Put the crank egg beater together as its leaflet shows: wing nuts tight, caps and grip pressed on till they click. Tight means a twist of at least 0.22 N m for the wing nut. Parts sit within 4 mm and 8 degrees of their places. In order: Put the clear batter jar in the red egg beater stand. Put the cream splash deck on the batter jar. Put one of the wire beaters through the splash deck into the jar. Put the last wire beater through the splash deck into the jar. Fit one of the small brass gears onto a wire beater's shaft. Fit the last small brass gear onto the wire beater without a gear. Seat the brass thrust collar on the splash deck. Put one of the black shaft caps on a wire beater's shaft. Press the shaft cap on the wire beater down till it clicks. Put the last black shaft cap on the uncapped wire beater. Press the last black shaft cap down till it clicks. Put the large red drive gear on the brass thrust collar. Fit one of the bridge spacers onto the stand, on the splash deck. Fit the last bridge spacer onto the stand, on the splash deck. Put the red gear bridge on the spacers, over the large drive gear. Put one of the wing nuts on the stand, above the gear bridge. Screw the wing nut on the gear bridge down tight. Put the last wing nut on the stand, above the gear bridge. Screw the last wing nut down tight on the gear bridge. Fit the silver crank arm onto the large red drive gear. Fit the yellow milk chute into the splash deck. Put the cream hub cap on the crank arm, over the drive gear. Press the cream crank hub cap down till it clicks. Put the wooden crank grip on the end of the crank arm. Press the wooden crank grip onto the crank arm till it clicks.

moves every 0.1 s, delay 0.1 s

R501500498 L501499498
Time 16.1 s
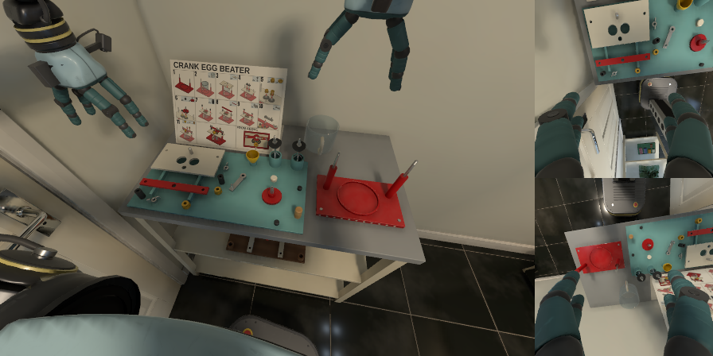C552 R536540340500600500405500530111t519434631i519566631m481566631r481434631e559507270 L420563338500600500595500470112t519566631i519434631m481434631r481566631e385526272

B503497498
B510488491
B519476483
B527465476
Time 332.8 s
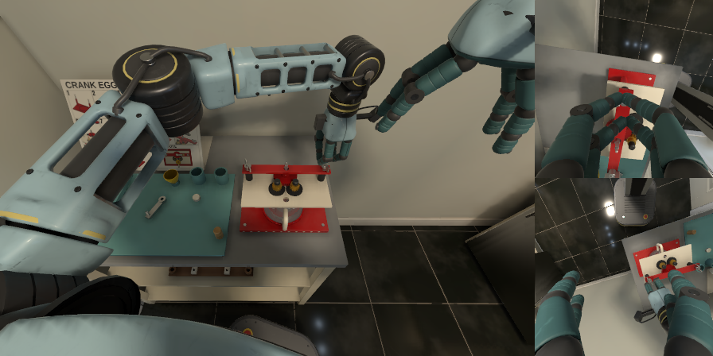C552 R554540305500600500405500530111t519434631i519566631m481566631r481434631e593497239 L537593341501600500513500401000t518504631i519492632m481497630r481509632e464537317

Lt500548504i500459503m500455505r500545503
Lt500553500i500453502m500451502r500551500
Lt500535498i500460497m500457497r500536497
Lt500522494i500473494m500471494r500524494
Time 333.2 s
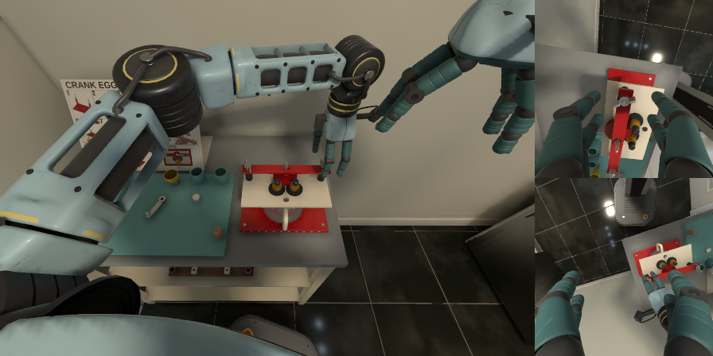C552 R554540305500600500405500530111t519434631i519566631m481566631r481434631e593497239 L537593341501600500513500401083t518553635i519454636m481455636r481550636e464537317

Li500485495r500512496
hold
L497500499t500495499i500503499m500504499r500496499
L489500499500497499500t500488500i500511500m500512500r500489500
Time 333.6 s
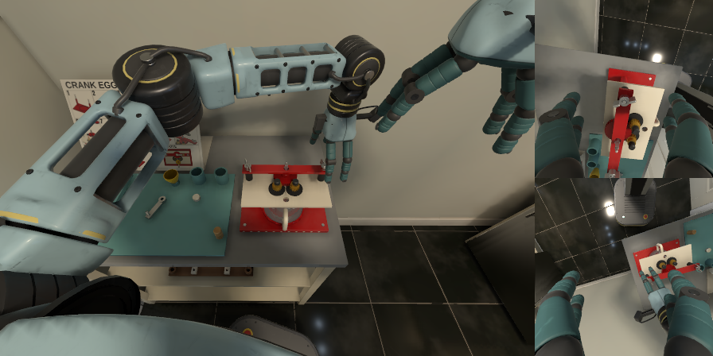C552 R554540305500600500405500530111t519434631i519566631m481566631r481434631e593497240 L537593341501600500513500401112t518567631i519434631m481434631r481566631e464537317

L477500498500495499500t500487500i500512500r500489500
L462499498500491499500t500488500i500511500m500511500r500489500
L448499498500488499500t500488499i500511499m500510499r500490499
L435500498500485499500t500488494i500511498m500510499r500489499
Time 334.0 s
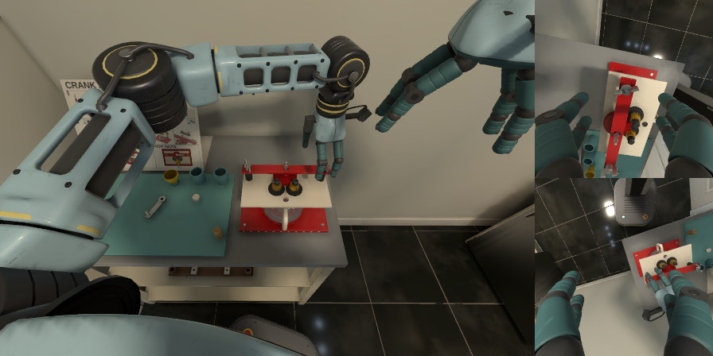C552 R554541305500600500405500530111t519434631i519566631m481566631r481434631e593497239 L530593341502600500519500402087t518551631i519447631m481447632r481553632e457537318

L426500497500483499500t500487487i500511492m500511493r500489493
L421501496499481499500t500484483i500514486m500513487r500487487
L419500496499481499500t500486486i500516483m500517483r500484483e423500485
L419500496499480499500t500490490i500513486m500514485r500486485
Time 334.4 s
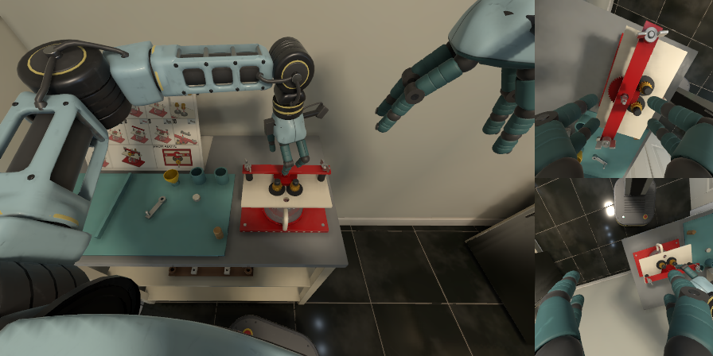C552 R554540305500600500405500530111t519434631i519566631m481566631r481434631e593497239 L511593341503600502534500406059t519535620i519460625m481459626r481541626e435536318

L419500496500480499500t500496496i500510490m500510489r500490489
L419500496500480499500t500498498i500503496m500506493r500493493
L419502496500481499500t500498498i500502497m500502497r500498497
L419505496500481499500i500502498m500502498r500498498
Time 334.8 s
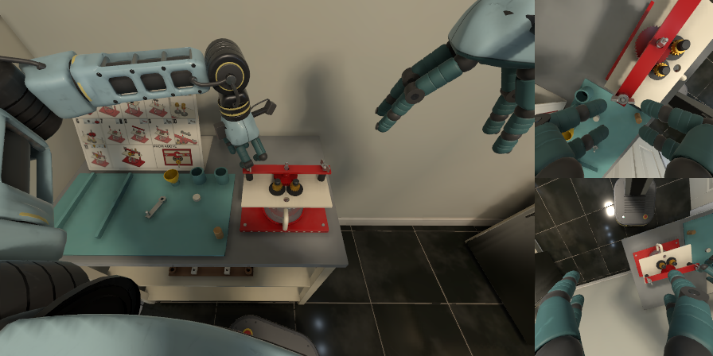C552 R555540305500600500405500530111t519434631i519566631m481566631r481434631e594497240 L483593340506600503555499417036t519526610i519474611m481474611r481526610e412538311

L420510496500481500500i500503498m500502499r500498499
L423520496500481500500i500502499m500501499r500499499
L427530496500482500500
L432540496500483500500
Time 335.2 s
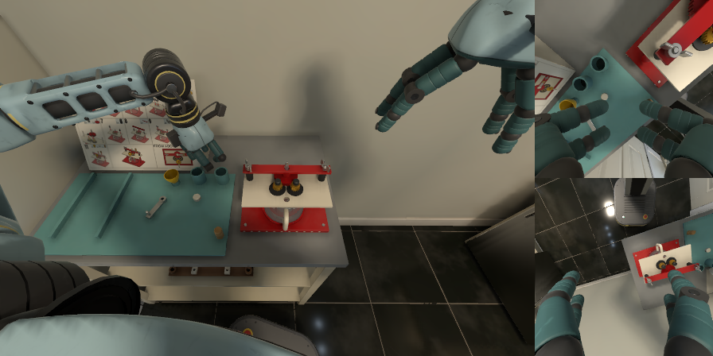C551 R555540305500600500405500530111t519434631i519566631m481566631r481434631e594497240 L459597340507600505571499429032t519524609i519476609m481476609r481524609e393544296

L436547496501484500500
L439552496501485501500
L441554496501486501500
L442554496501486501500
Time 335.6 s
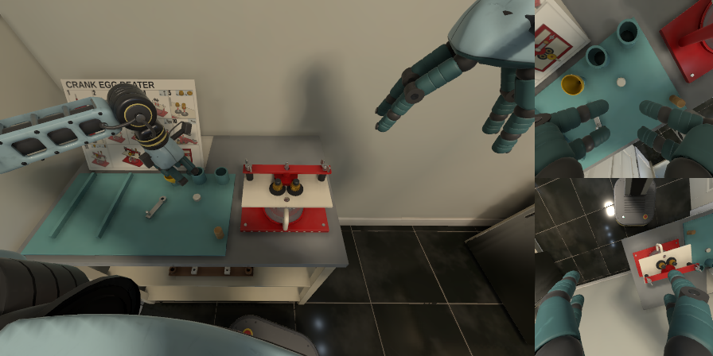C551 R555540305500600500405500530111t519434631i519566631m481566631r481434631e594497240 L439612339507600506582498443032t519524609i519476609m481476609r481524609e383551282

L444553497502486500500
L449550497502488500500
L456544497502490500500e496505483
L467536497501492501500e498504491
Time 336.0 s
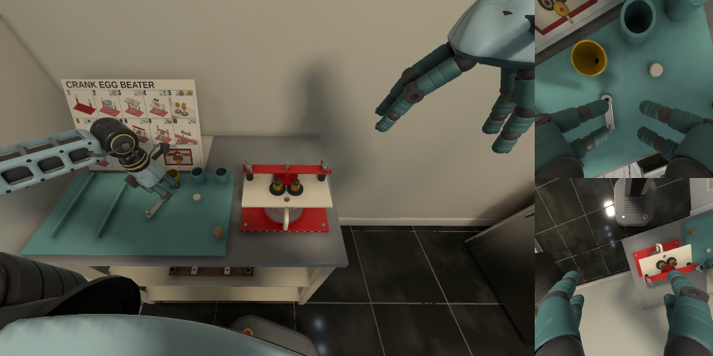C551 R555540305500600500405500530111t519434631i519566631m481566631r481434631e594497240 L422628338506600508589498455032t519524609i519476609m481476609r481524609e380553272

L478527498e499504496
L488517498
hold
L499503498501499500500
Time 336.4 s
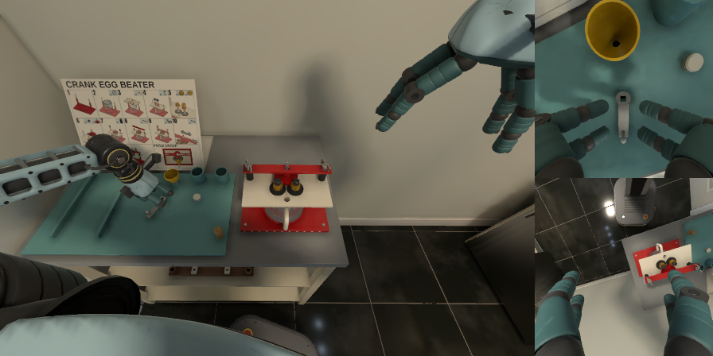C551 R555540305500600500405500530111t519434631i519566631m481566631r481434631e594497240 L415637338505600508592499460032t519524609i519476609m481476609r481524609e379554270

hold
hold
hold
hold
hold
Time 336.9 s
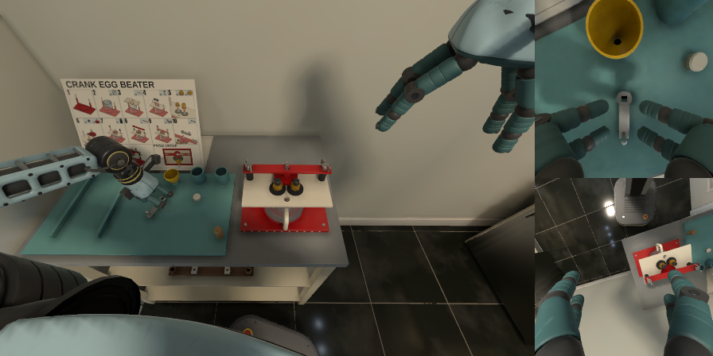C551 R555540305500600500405500530111t519434631i519566631m481566631r481434631e594497240 L414637338505599509592499460032t519524609i519476609m481476609r481524609e379554270

L501499499
L502498499
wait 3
L500506498500500501500
L499513498
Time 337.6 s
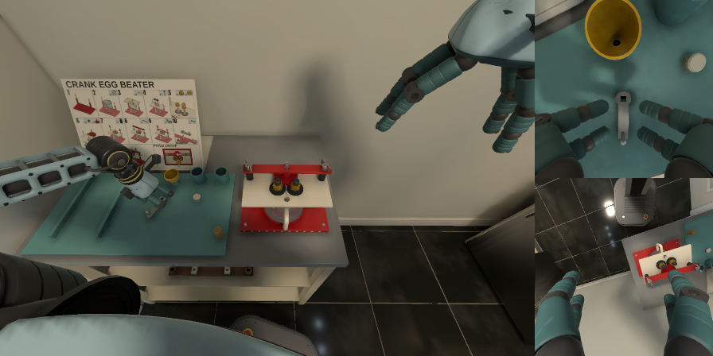C551 R555540305500600500405500530111t519434631i519566631m481566631r481434631e594497240 L415637338505599509592499460032t519524609i519476609m481476609r481524609e379554270

L499518497
L500518498
L500513498
hold
